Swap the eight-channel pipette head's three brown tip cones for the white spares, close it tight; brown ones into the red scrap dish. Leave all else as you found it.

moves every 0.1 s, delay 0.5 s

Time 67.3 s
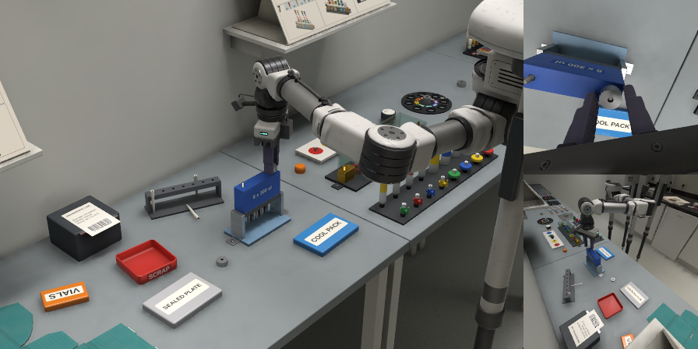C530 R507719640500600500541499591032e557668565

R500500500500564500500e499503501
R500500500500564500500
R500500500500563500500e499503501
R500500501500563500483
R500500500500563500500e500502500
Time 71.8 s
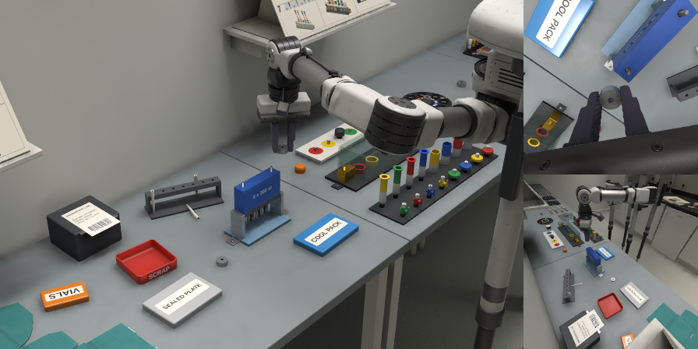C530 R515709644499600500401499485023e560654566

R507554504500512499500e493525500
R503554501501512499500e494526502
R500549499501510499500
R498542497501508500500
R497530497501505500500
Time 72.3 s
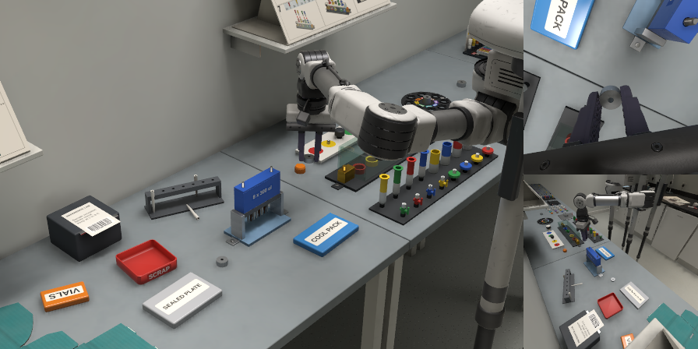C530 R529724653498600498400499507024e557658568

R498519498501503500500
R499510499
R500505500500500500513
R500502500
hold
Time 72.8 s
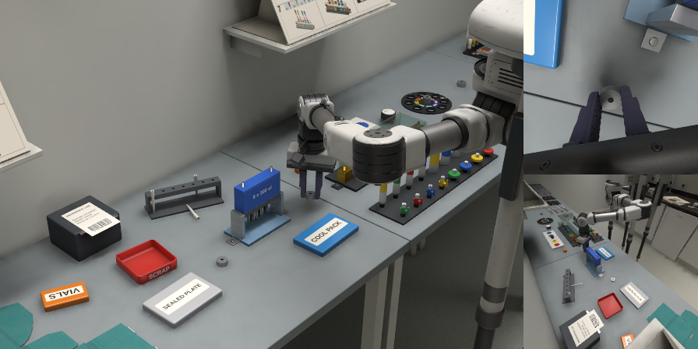C530 R531748654500600500403500525024e554671569

hold
hold
hold
hold
hold
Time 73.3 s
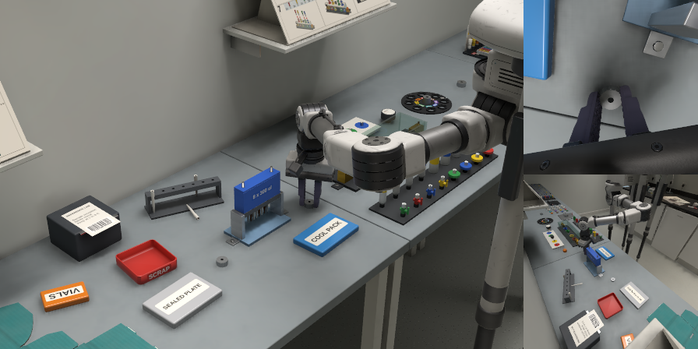C530 R530752653500600500403500526029e554675568

R500493500
R500485500500501500500
R500471500500503500500e502482500
R499460499500505500516e504475499
R496451497500508500500
R493448495500511500500
R487448491500512500500
R482452487500513499500
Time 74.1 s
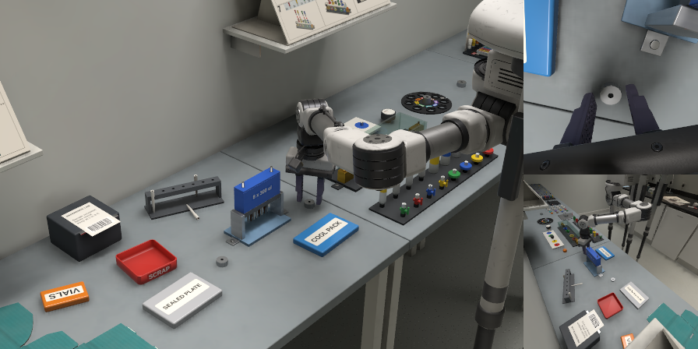C530 R530749653500600500404500527036e555674568

R475460482500513499500e507486496
R468470477499513500500e506490496
R462482472499512500500e504495497
R459491470500512500500
R460498471500511500500
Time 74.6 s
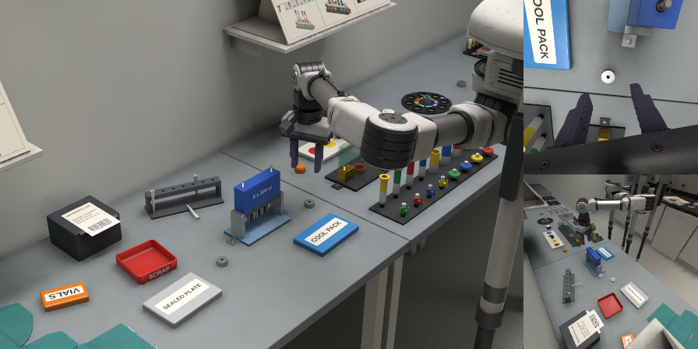C530 R526723651500600500410499543052e558662566

R465503475500510501500
R475505483499507501500
R485506490499505500500
R493503496
hold
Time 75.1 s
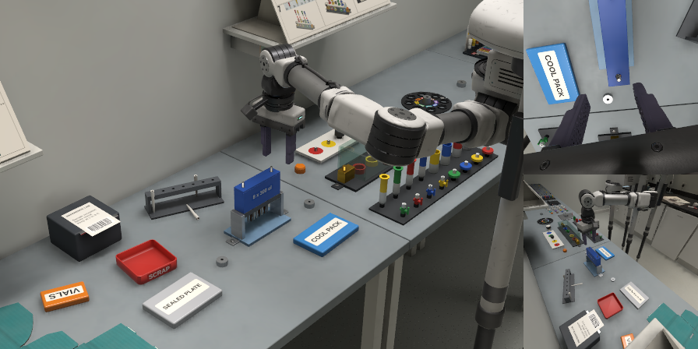C530 R508712638501600500421500562052e560658564

R500500500500500501500
hold
hold
R500503500
R500507500e500500500
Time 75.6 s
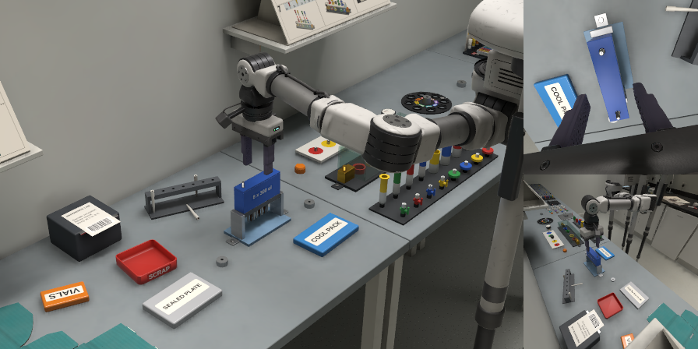C530 R499714631501600500428501569052e559662564

R499514500e500504499
R499518500e500508498
R500520500e499509499
R500519500
R500515499
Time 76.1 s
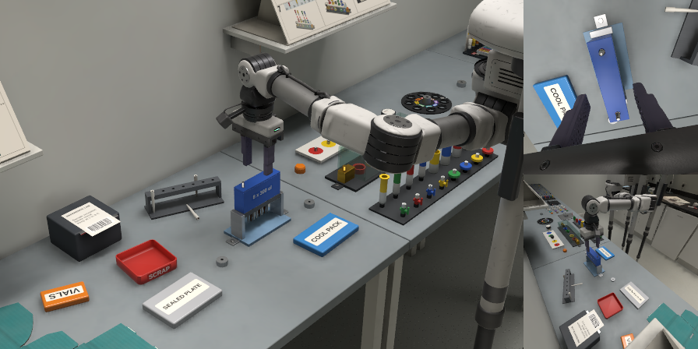C530 R499715631500600500428500569052e559662564

R500510500
R500505500
hold
hold
R500500500500500500470
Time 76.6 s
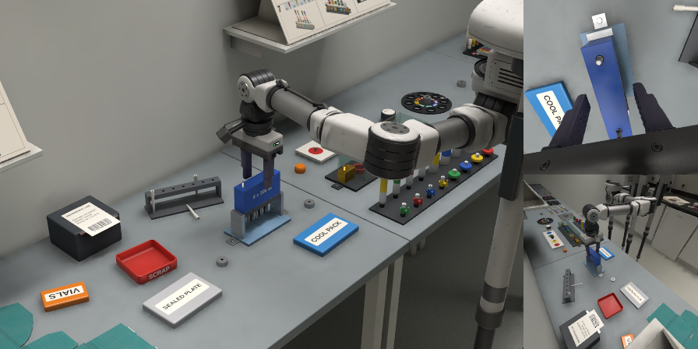C530 R499724631500600500428500569052e559665564

hold
hold
hold
hold
hold
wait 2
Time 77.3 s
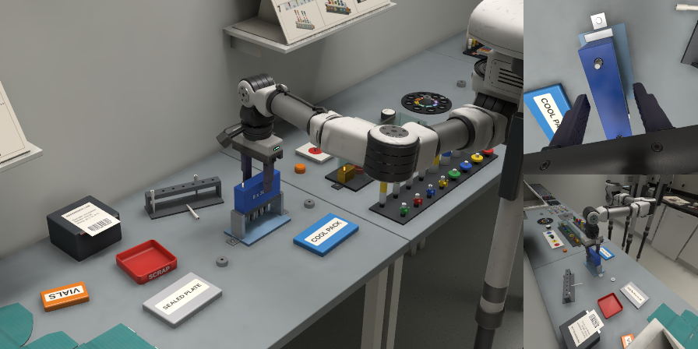C530 R499726631500600500428500569050e559667564

R500494500500500500490
R500487500
R500475500
R500466500e502482502
R500459500e502477504
R501458498e503479503
R504463491e507483498
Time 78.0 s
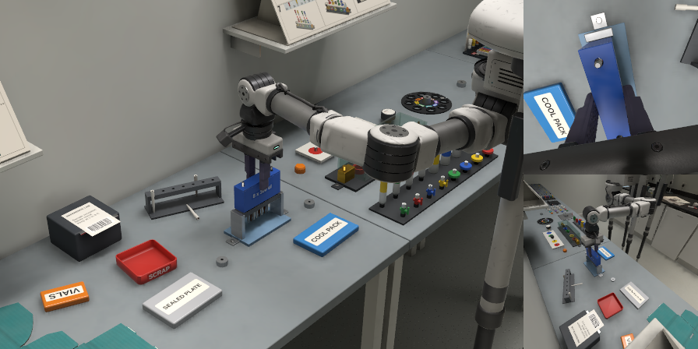C530 R499724631500600500428500569030e559667564

R507471482e513486491
R512482469
R516491458
R519497450
R519500448e536504471
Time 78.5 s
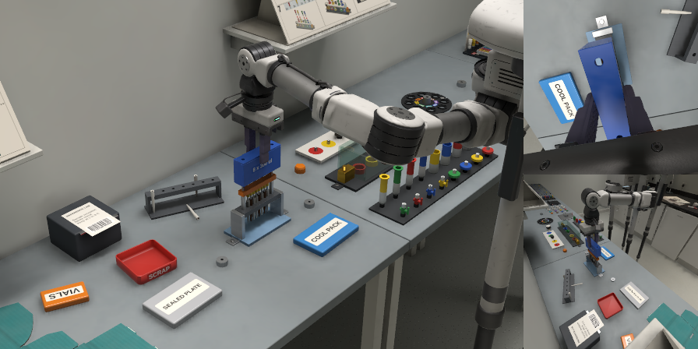C530 R499706631500600500428500569029e560658565

R519505450e537505473
R518511454e534508477
R515523461e528515481
R512535468e524519484
R510545475e520525486
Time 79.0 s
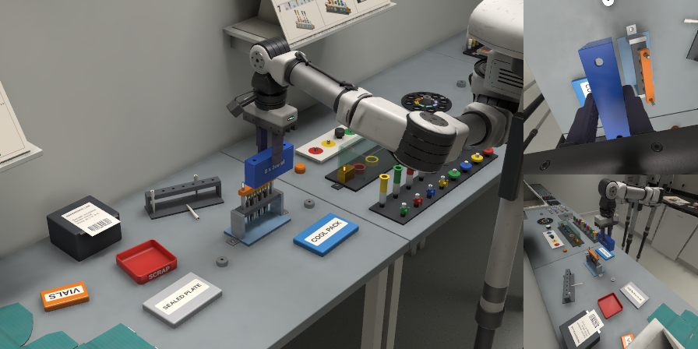C530 R506699611499600500428499569029e571656554

R508549480e516527489
R505552486e512525492
R503552491e507531495
R501548496
R500541499
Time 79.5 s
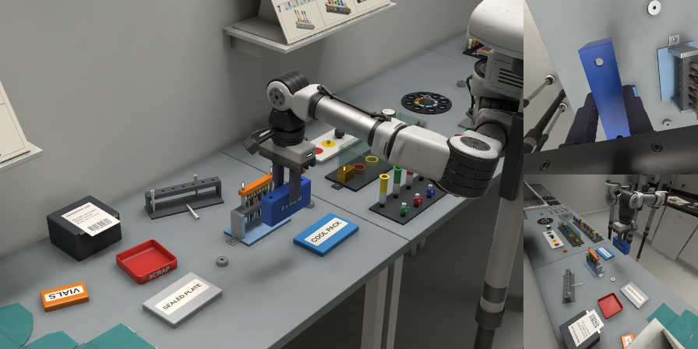C530 R514710591500600500428500569029e588662543

R500529500e500541502
R501520500e500538503
R500511500e501522502
R500506499500500500519e500506501
hold
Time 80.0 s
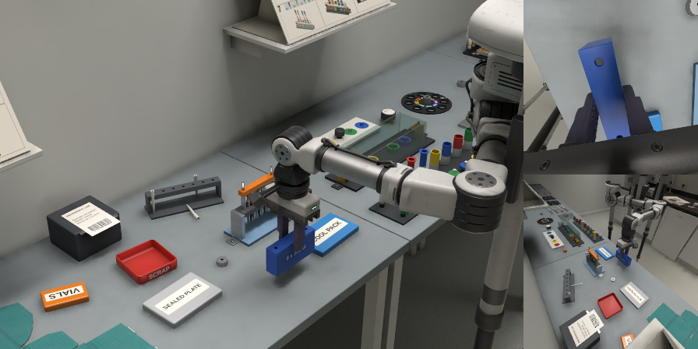C530 R516736586500600500428500569029e593677539

hold
hold
hold
hold
hold
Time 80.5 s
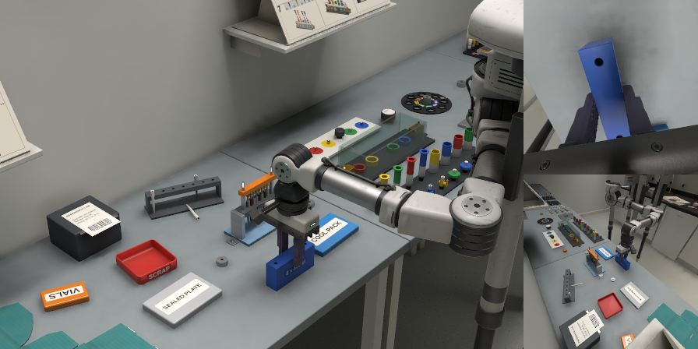C530 R516743586500600500428500569029e594690539

hold
R500493500
R500484500
R499471502
R498461505500500500490
R495454512e486475504
R493453520
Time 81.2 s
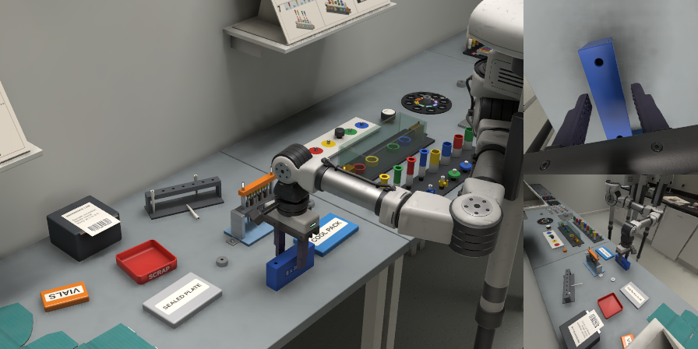C530 R516744586500600500428500569048e594690540

R489458529e475457512
R486467537e473460515
R483477544
R481486549
R480493552
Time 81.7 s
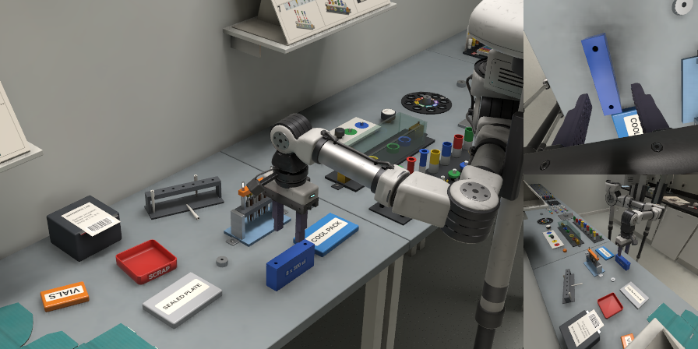C530 R515726589500600500428500569048e591683540

R481496552e462494530
R482500547e466495530
R484503540e472498527
R489506528e481499520
R493505518e489500512
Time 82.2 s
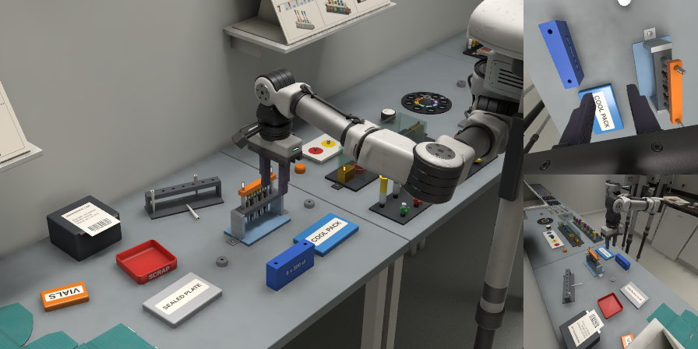C530 R507712610500600500428500569038e575668549

R497503507
hold
R500501500
hold
hold
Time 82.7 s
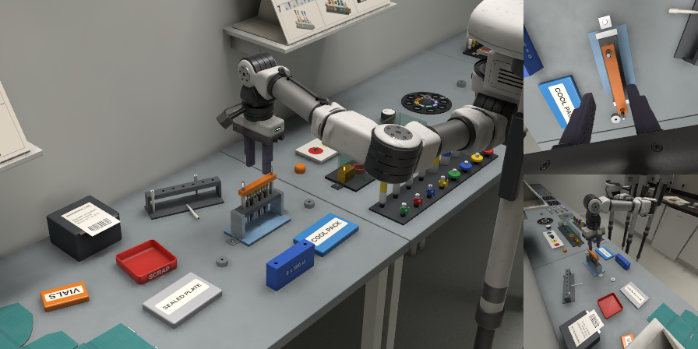C530 R499713630500600500428500569038e559667563

R500503499
R500507499
R500513500
R500518500
R500520500
R500519500
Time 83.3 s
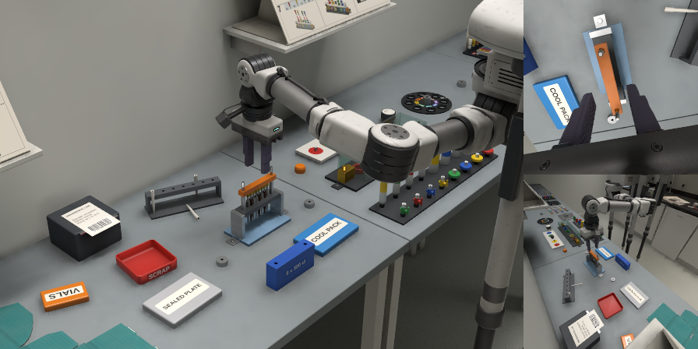C530 R499714631500600500428500569038e558667564

R500515500
R500510500
R500505500
hold
hold
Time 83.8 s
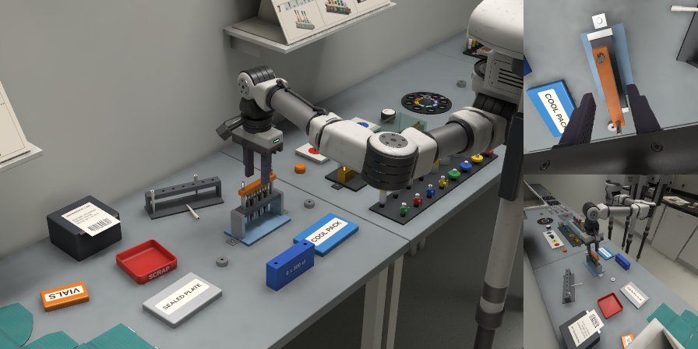C530 R499722631500600500428500569038e558671564

R500500500500500500471
hold
hold
hold
hold
hold
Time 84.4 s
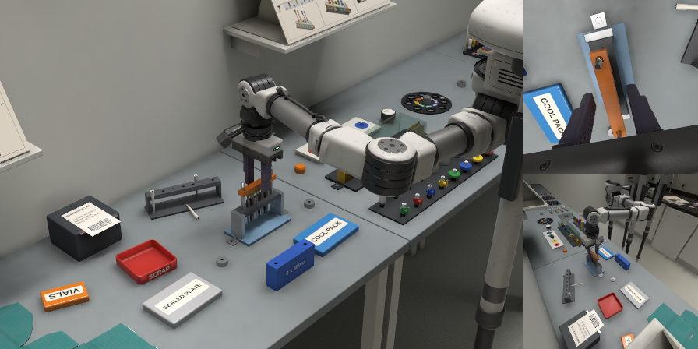C530 R499726631500600500428500569038e558674563

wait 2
R500493500
R500486500e500489501
R500474500
R500466499
R501463494
R503467487
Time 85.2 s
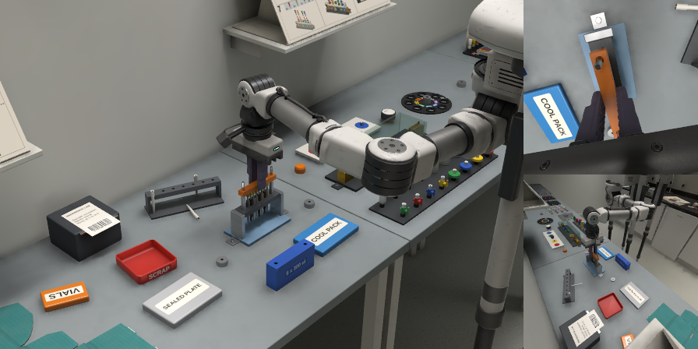C530 R499726631500600500428500569015e558674563

R506477473e516487486
R509488461
R510501454
R509511455
R507526463
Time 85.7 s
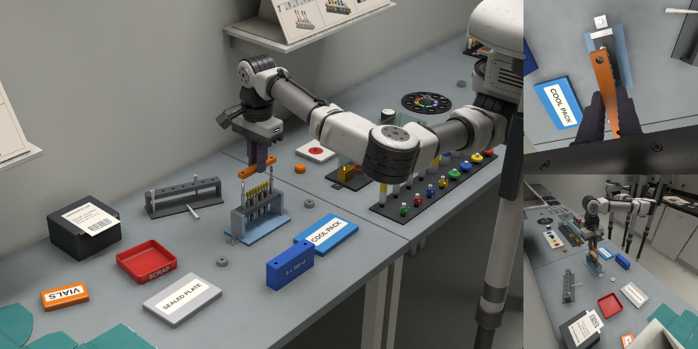C530 R499712630500600500428500569015e559667564

R506539472e518520484
R504549481e514521488
R503553486
R502555491
R501555495
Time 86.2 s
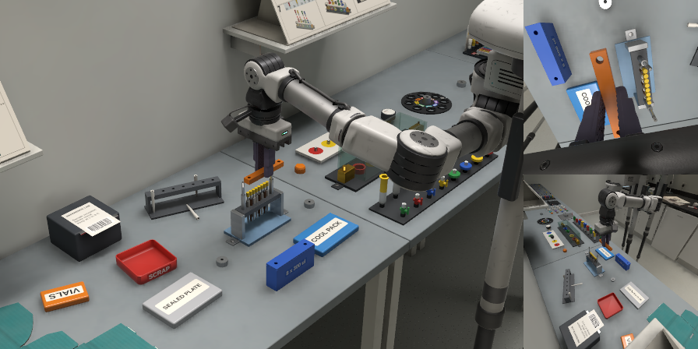C530 R503708612500600501428499569015e570666553

R500550498e502524500
R500543500e501519501
R500531500e499513502
R500520500
R500510500
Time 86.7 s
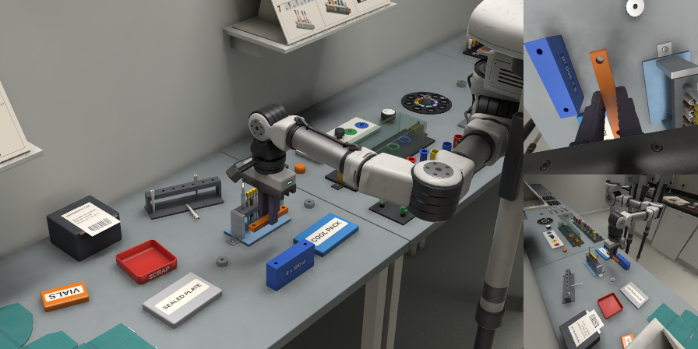C530 R505732602500600500428500569015e577679547

R500505500500500500519
R500502500
hold
hold
hold
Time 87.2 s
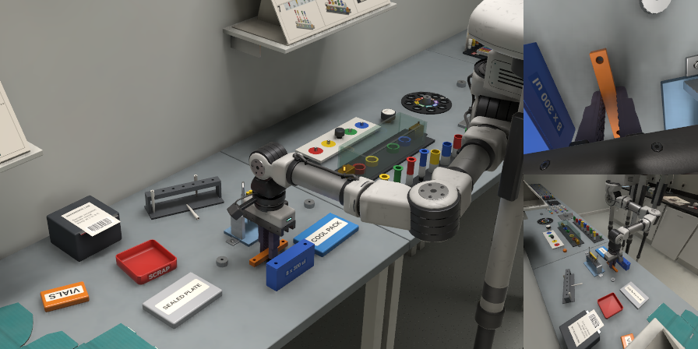C530 R505752601500600500428500569015e577688548

hold
R500493500
R500485500499500501500
R500471500497500502500
R500460500495500504480e500476498
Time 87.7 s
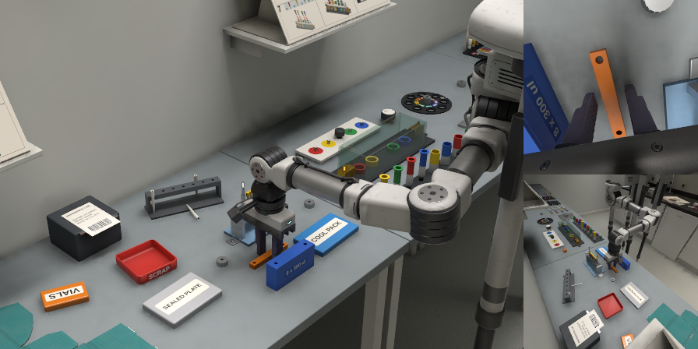C530 R505753602500600500428500569034e577689548

R499450503493500507500e498467499
R498446506491500509500e497462502
R496446511489500510500
R493449516488500510500
R489459523489500510500
R487472529489500510500
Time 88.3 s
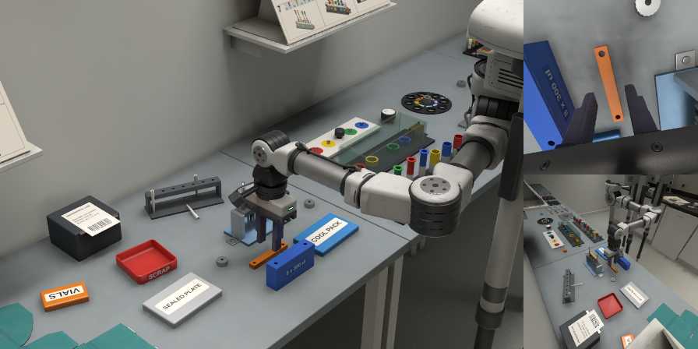C530 R505742601497600497428500569034e577683547

R484486535490500510500e470479529
R483496538491500509500e468485532
R485505534493500507500e472493529
R488513525494500505500
R493519514497500503500
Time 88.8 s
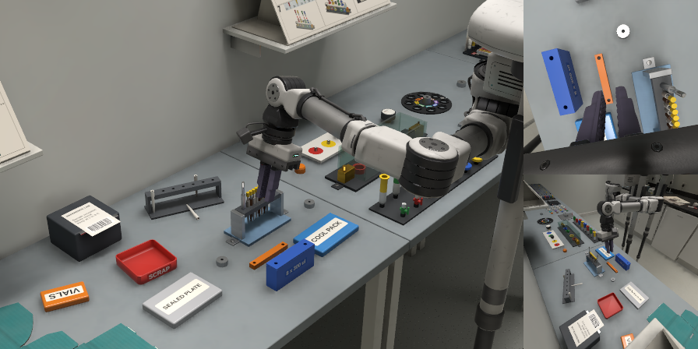C530 R502717608480596479428500569014e572665552

R497522506499500502500
R500520501
R500514500
R500507500
hold
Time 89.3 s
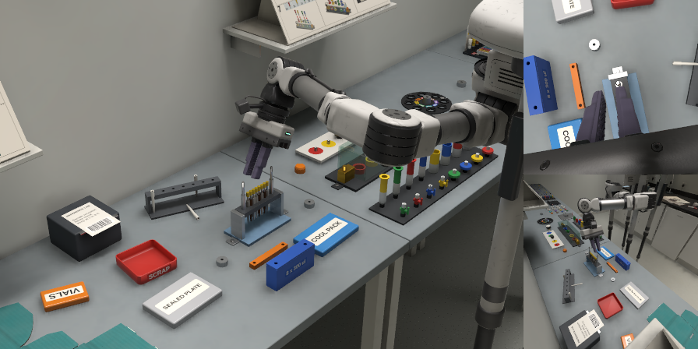C530 R495715624467588465427500569014e558660566

hold
hold
R500501500
R500502500
R500504500
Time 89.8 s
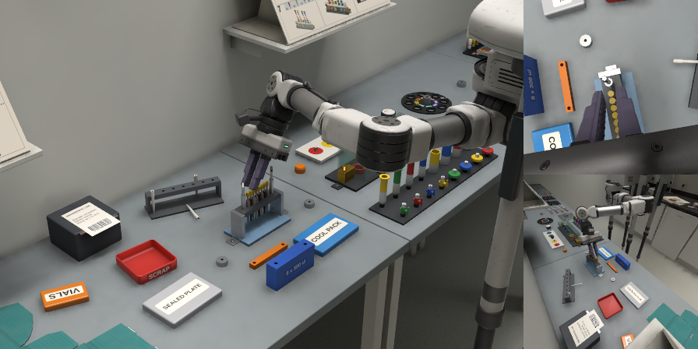C530 R494724626465587464427500569014e556664568

R500505500
R500505500
R500503500
Re500497501
hold
R500500500500500500486
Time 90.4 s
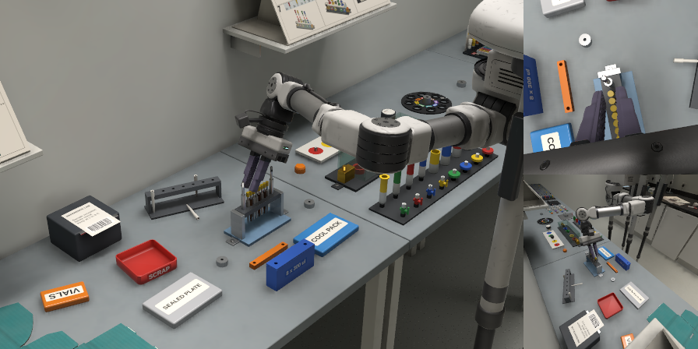C530 R494725626465587464427500569014e556665568

hold
hold
hold
hold
hold
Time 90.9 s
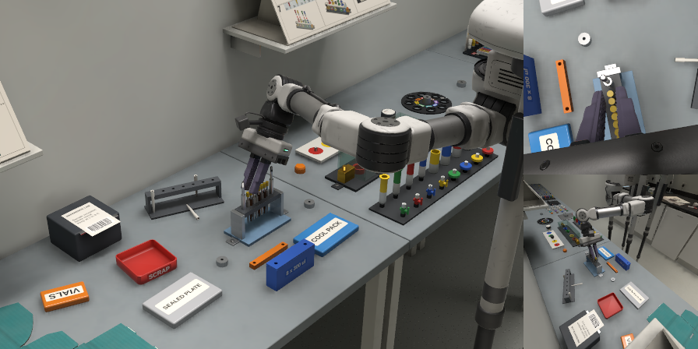C530 R494726626465587464427500569014e556665568

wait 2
R500496500
R500492500
R500487500
R500484500
R500485500
R500489500
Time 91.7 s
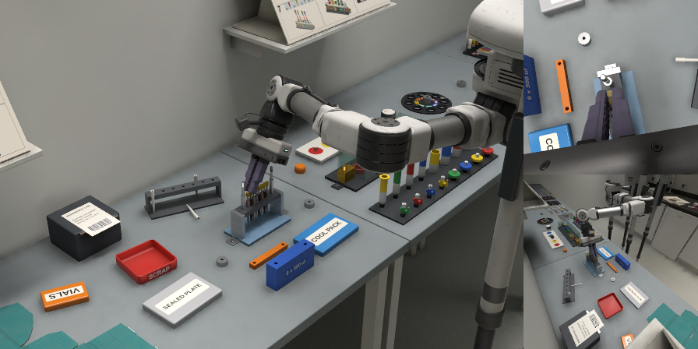C530 R494726626466587464427500569006e556665568

R500494500
hold
hold
hold
R500494500
